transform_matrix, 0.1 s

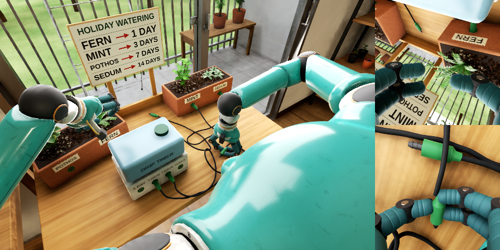R 346 -151 1, 1 -5 -100, -90 -44 1, 3, tips 0 -12 128, 12 6 129, -12 11 131. L 518 184 225, 56 -40 -72, 6 89 -45, 26, tips 0 22 130, 12 -21 130, -12 -21 130. Base. Camera 6 221 616, 61 -38 -70, -55 -83 -2
right matrix: 0.440 -0.898 0.011 0.346 -0.896 -0.440 -0.054 -0.151 0.054 0.014 -0.998 0.001; gripper: 0.003; thumb: 0.000 -0.012 0.128; index: 0.012 0.006 0.129; middle: -0.012 0.011 0.131
left matrix: -0.825 0.057 0.562 0.518 -0.211 0.892 -0.400 0.184 -0.524 -0.449 -0.724 0.225; gripper: 0.026; thumb: 0.000 0.022 0.130; index: 0.012 -0.021 0.130; middle: -0.012 -0.021 0.130
base: 0.000 0.000 0.000

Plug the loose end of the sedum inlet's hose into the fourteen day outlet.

right matrix: 0.440 -0.898 0.011 0.346 -0.896 -0.440 -0.054 -0.151 0.054 0.014 -0.998 0.000; gripper: 0.000; thumb: 0.000 0.003 0.118; index: 0.012 -0.004 0.123; middle: -0.012 -0.003 0.123
left matrix: -0.825 0.057 0.562 0.518 -0.211 0.892 -0.400 0.184 -0.524 -0.449 -0.724 0.224; middle: -0.012 -0.021 0.131
